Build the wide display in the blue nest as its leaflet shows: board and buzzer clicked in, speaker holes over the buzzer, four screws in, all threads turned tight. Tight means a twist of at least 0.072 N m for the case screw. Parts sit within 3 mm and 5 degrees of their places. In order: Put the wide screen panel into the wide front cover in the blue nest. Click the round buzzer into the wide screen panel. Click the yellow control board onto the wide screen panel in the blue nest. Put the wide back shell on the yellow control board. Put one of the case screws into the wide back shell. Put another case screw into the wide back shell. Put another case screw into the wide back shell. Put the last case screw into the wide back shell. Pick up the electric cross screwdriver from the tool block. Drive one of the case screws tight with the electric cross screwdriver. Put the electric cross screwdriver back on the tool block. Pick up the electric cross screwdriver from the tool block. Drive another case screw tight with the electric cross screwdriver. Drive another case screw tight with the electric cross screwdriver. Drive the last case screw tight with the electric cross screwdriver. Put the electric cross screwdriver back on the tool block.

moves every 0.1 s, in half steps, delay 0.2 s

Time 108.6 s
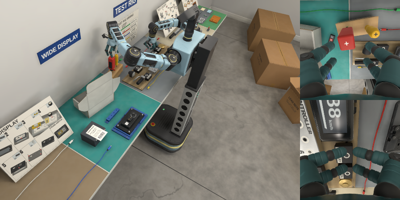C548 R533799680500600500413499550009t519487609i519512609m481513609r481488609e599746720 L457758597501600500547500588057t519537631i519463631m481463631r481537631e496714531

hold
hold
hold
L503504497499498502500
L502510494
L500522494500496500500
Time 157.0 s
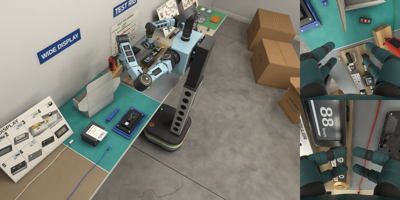C548 R527799678500600501411499546009t519487609i519512609m481513609r481488609e591746720 L477755558501600501439500579058t518537631i519463631m481464631r481537631e512733499

L417506639501586504500e429452622
L425510622501578504500e448452609
L440514598501564504500e466462590
L455516569503548505500
L473514544503530505500
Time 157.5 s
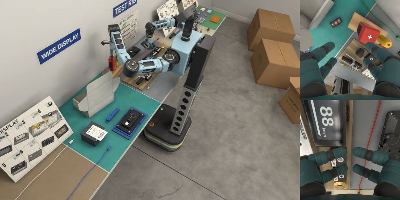C548 R527799678500600501411499547009t519487609i519512609m481513609r481488609e591746720 L461756586502600500495500600058t518537631i519463631m481464631r481537631e494728524

hold
L495504509501506503500
hold
hold
hold
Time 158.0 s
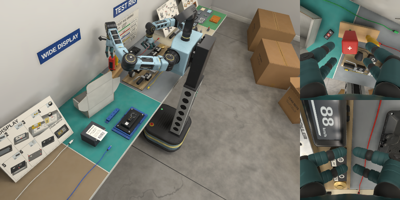C548 R527799678500600500411499546009t519487609i519512609m481513609r481488609e591746720 L454758596500600500517500599058t518537631i519463631m481464631r481537631e492725532

L503506499
L505512497500502500500
L505526497
L505538497
L504550499500502500500
L503560499
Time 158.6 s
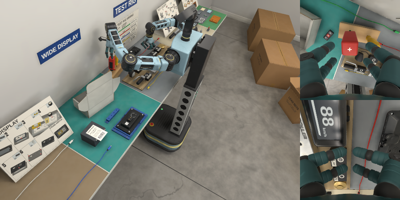C548 R527799678500600500411499547009t519487609i519512609m481513609r481488609e591746720 L454760596500600500518500598058t518537631i519463631m481464631r481537631e492726532

L503564499
L503566499
L503562499502500501500
L503554499
L503542499
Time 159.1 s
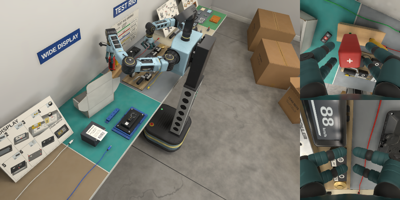C548 R527799678500600500411499547009t519487609i519512609m481513609r481488609e591746720 L455772596500600500518500598058t518537631i519463631m481464631r481537631e492730530

L502528501
hold
L502506501
hold
hold
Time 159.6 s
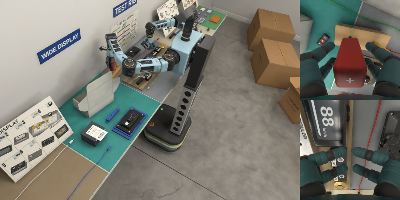C548 R527799678500600500411499547009t519487609i519512609m481513609r481488609e591746720 L455781596500600500518500598058t518537631i519463631m481464631r481537631e492733529

hold
L503498499t500495500i500505500m500505500r500495500
hold
Lt500495500i500505500m500505500r500495500
Lt500495500i500505500m500505500r500495500
Lt500495500i500505500m500505500r500495500
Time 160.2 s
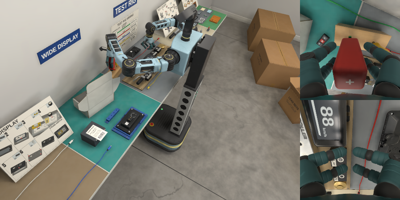C548 R527799678500600500411499547009t519487609i519512609m481513609r481488609e591746720 L455781596500600500518500598050t518533631i519467631m481467631r481533631e492733529

Lt500495500i500505500m500505500r500495500
Lt500495500i500505500m500506500r500495500
Lt500495500i500505500m500501500r500495500
Lt500495499i500508499m500509498r500493499
Lt500485495i500524492m500526491r500476492
Lt500475490i500538482m500540481r500463483
Lt500473488i500541478m500543477r500459478
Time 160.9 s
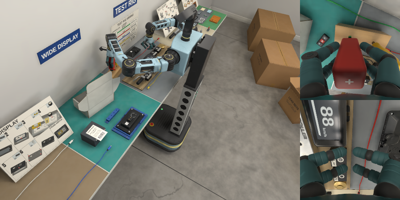C548 R527799678500600500411499547009t519487609i519512609m481513609r481488609e591746720 L455781596500600500518500598036t519526631i519473631m481473631r481527631e492733529

Lt500476490i500537481m500539480r500462481
Lt500483494i500529488m500531487r500470488
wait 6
L503488499
L503476499
L504456499t499482494i500531487m500533485r500468486
L504438499t499483494i500529487m500532486r500469487
L504422499t499482494i500531487m500533485r500468486
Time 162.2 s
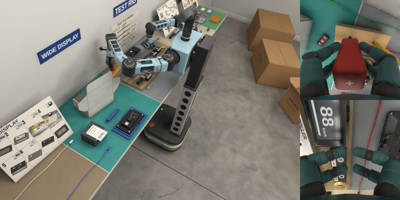C548 R527799678500600500411499547009t519487609i519512609m481513609r481488609e591746720 L454780596500600500518500598032t519524630i519475631m481474631r481526631e492733529

L503410499t499479492i500534484m500537482r500464483
L509410492500496500500t499476491i500538481m500540479r500461480
L522416478500486500500t499475490i500539479m500542477r500459478
L541432455500472500500
L564452429500456500500
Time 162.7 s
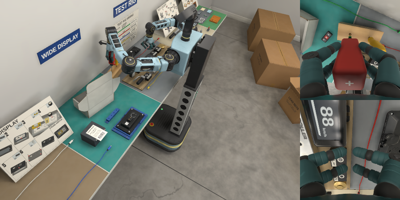C548 R527799678500600500411499547009t519487609i519512609m481513609r481488609e591746720 L455766595500600501518499598032t519523630i519476631m481474631r481526631e492728530

L584470402498442499500
L601484382499430497500
L609492370499424497500
L614498368499420497500
L612500373499422497500
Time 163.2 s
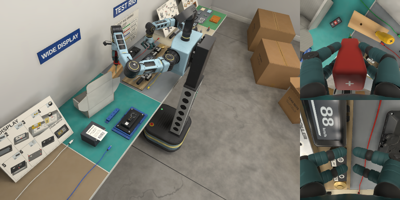C548 R527799678500600500411500547009t519487609i519512609m481513609r481488609e591746720 L467756581499600501488499599031t519523630i519476631m481474631r481525631e499727515

L605500383499428497500
L585498404499440497500
L564498429499456497500
L543498455499472497500
L525500477499484496500
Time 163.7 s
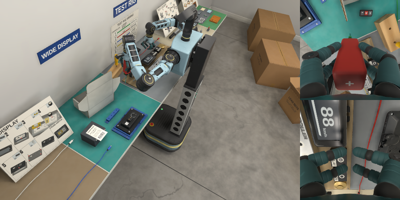C548 R527798678500600500411499547009t519487609i519512609m481513609r481488609e591746720 L488756556498600501440498580031t519523630i519476631m481474631r481525631e521731493

hold
L505498497
hold
hold
B499500501
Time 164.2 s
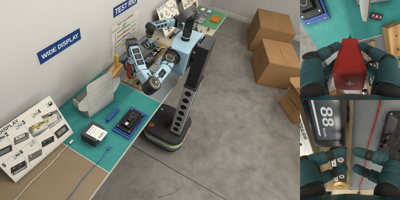C548 R527799678500600500411499547009t519487609i519512609m481513609r481488609e591746720 L493756550500600501430499572031t519523630i519476631m481474631r481525631e528732489

B494501510
B484502526
B474504544
B466504557
B463504562
